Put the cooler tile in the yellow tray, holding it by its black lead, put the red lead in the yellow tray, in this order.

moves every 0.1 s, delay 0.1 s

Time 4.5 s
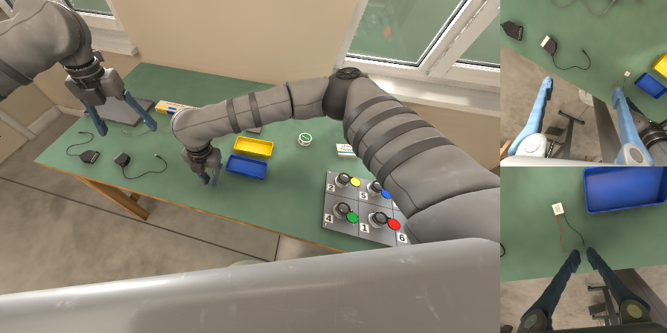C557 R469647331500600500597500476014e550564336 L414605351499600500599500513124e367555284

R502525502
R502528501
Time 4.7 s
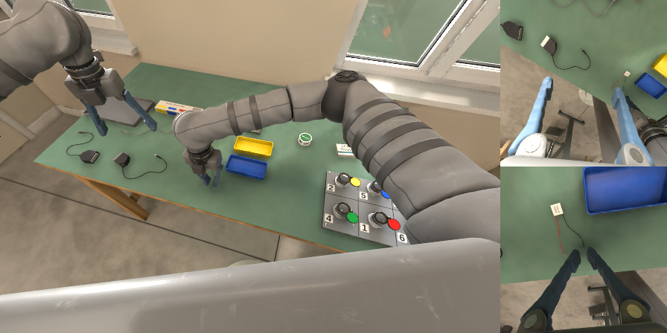C557 R469651332500600500597499476014e550566336 L414605351499600500599500513124e367555284

R501525501
R501520500501500501486
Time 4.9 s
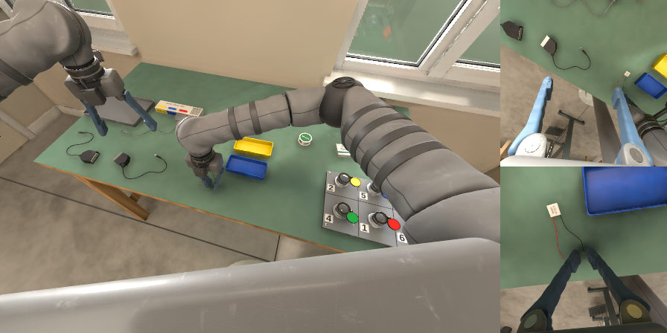C557 R469655332501600499597499476014e550569335 L414605351499600500599500513124e367555284

R500514500
R500509501
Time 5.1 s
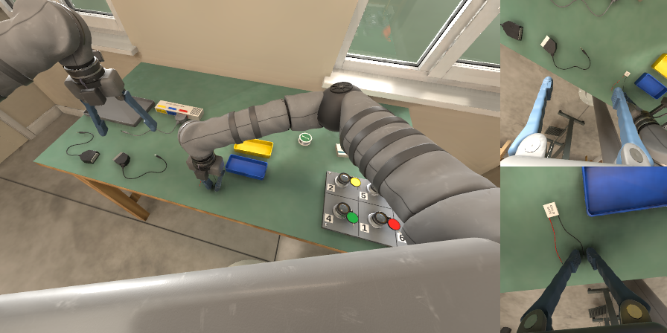C557 R470658332500600500597500476014e550571335 L414605351499600500599500513124e367555284

hold
hold
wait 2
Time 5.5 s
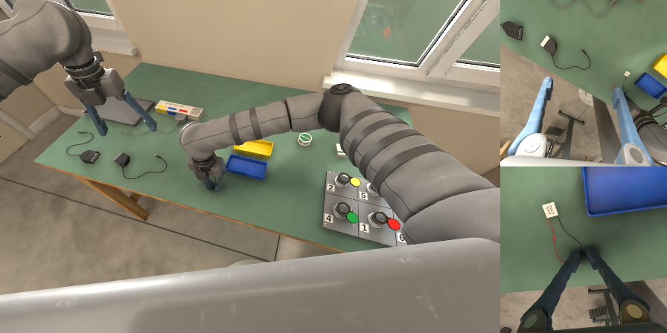C557 R469658332500600500597500476014e550571335 L414605351499600500599500513124e367555284

hold
hold
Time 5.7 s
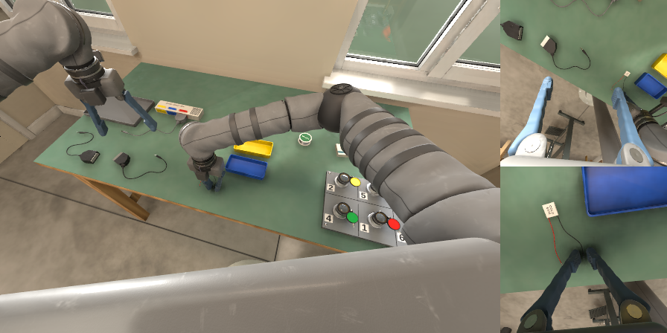C557 R469658332500600500597500476008e550571335 L414605351499600500599500513124e367555284

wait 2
R499493503
R499482508
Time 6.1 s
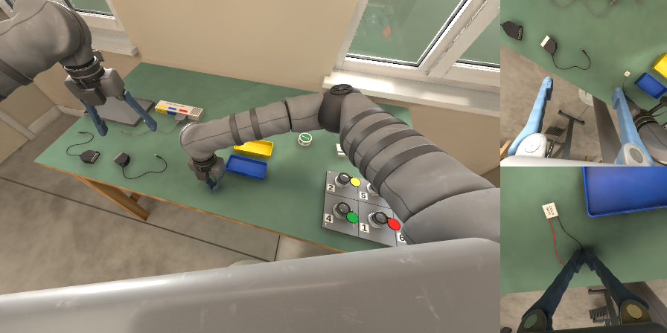C557 R469658332500600500597500476000e550571335 L414605351499600500599500513124e367555284

R497466514e501481504
R497455518
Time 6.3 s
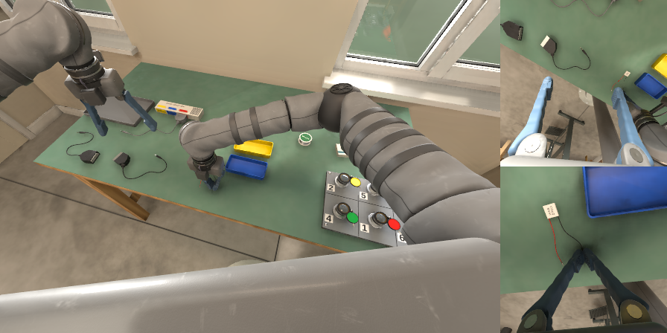C557 R469656333500600500597500476000e550568335 L414605351499600500599500513124e367555284

R496448522
R496445526
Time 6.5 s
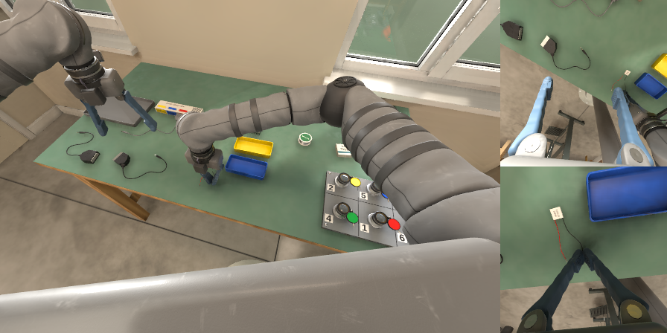C557 R469648336499600500597501476000e551564336 L414605351499600500599500513124e367555284

R495443529
R494443530
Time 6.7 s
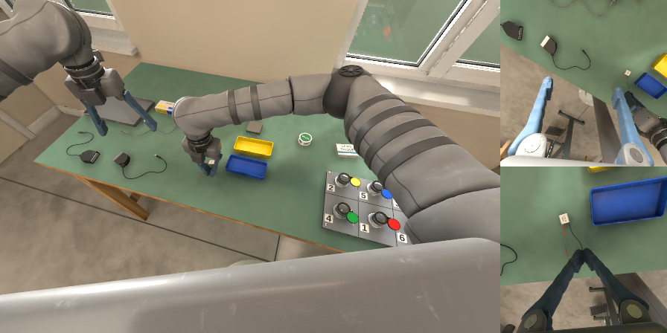C557 R468639341499600500597501476000e550558337 L414605351499600500599500513124e367555284

R495450527
R496460521
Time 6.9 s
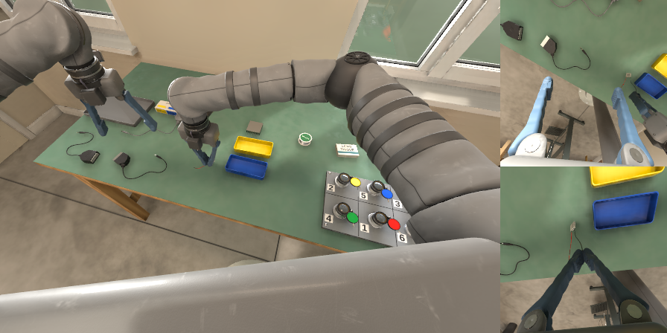C557 R467630345499600500597501476000e549552337 L414605351499600500599500513124e367555284

R498475513
hold
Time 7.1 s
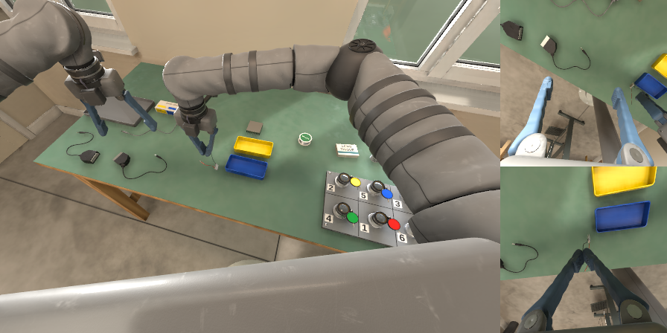C557 R466624349500600500597500476000e549549337 L414605351499600500599501513124e367555284

hold
hold
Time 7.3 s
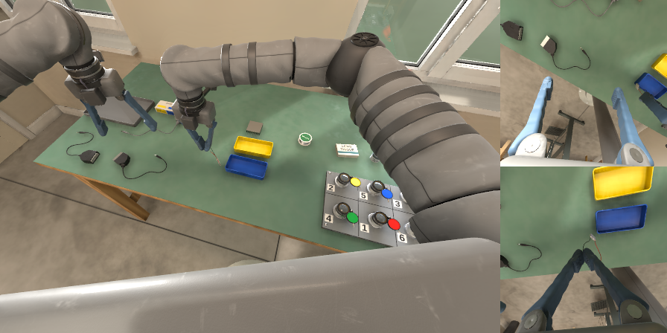C557 R466622350500600500597500476000e549549337 L414605351499600500599501513124e367555284

hold
hold
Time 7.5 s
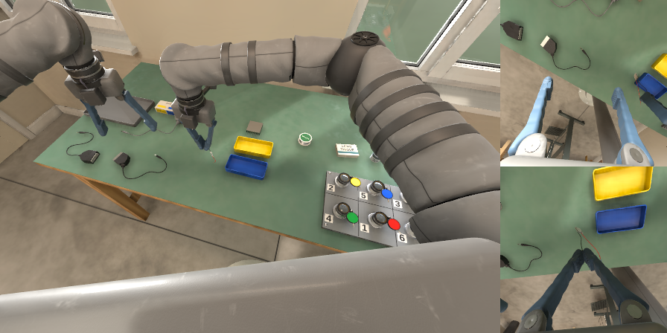C557 R466622350500600500597500476000e549549337 L414605351499600500599500513124e367555284

hold
hold
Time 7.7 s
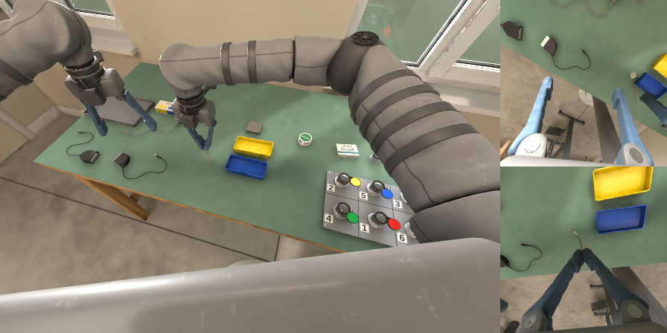C557 R466622350500600500597500476000e549548337 L414605351499600500599500513124e367555284

hold
hold
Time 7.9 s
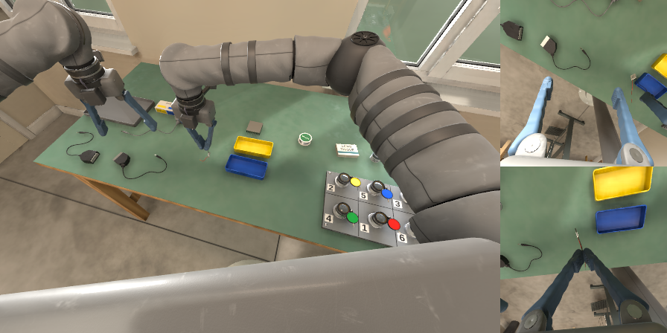C557 R466622350500600500597500476000e549548337 L414605351499600500599500513124e367555284

hold
hold
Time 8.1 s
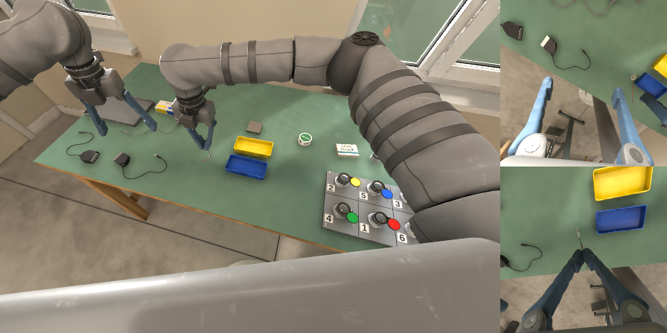C557 R466622350500600500597500476000e549548337 L414605351499600500599500513124e367555284

hold
hold
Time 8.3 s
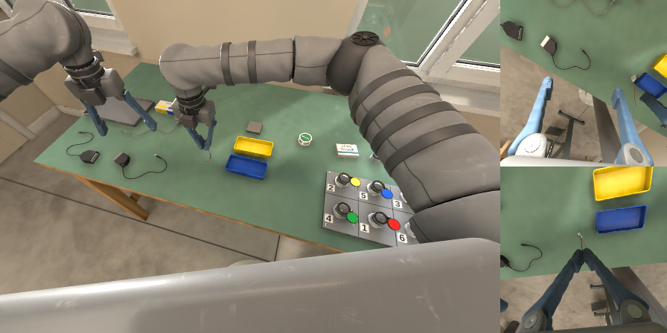C557 R466622350500600500597500476000e549548337 L414605351499600500599500513124e367555284

hold
hold
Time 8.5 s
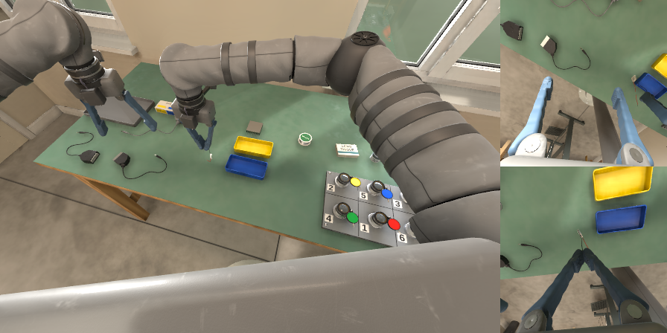C557 R466622350500600500597500476000e549548337 L414605351499600500599500513124e367555284

hold
hold
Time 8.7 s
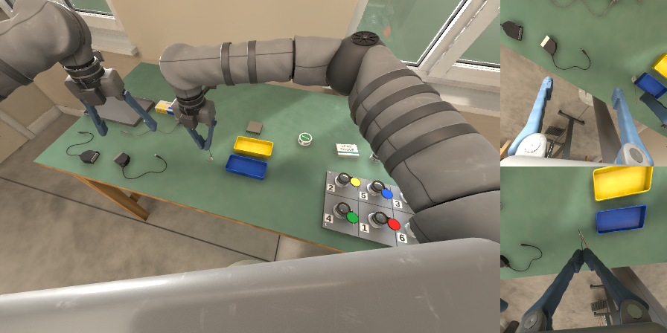C557 R466622350500600500597500476000e549548337 L414605351499600500599500513124e367555284

hold
hold
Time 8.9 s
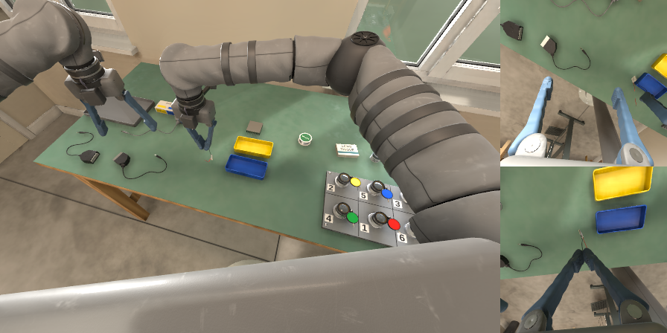C557 R466622350500600500597500476000e549548337 L414605351499600500599500513124e367555284

hold
hold
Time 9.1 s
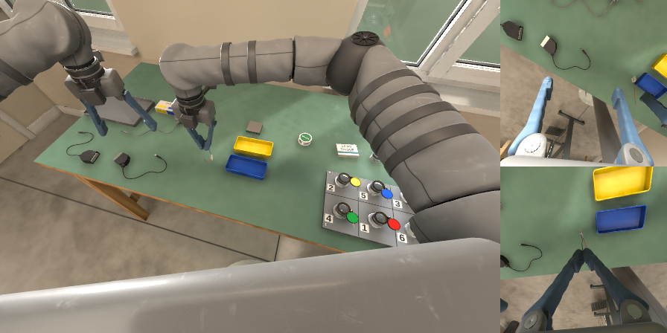C557 R466622350500600500597500476000e549549337 L414605351499600500599500513124e367555284

hold
hold
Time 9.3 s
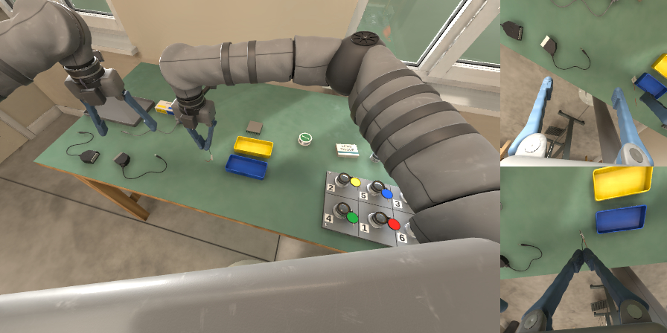C557 R466622350500600500597500476000e549549337 L414605351499600500599500513124e367555284

hold
hold
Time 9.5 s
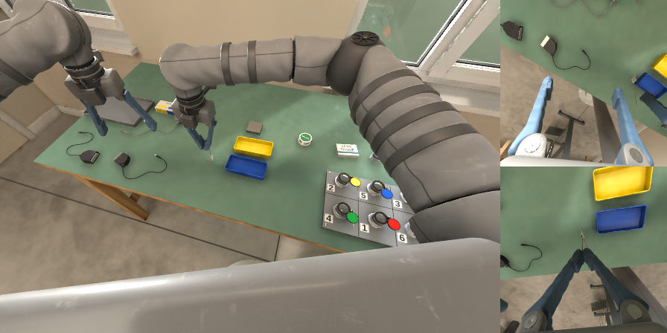C557 R466622350500600500597500476000e549549337 L414605351499600500599500513124e367555284

R508500508500503500500
R518500517500506500500
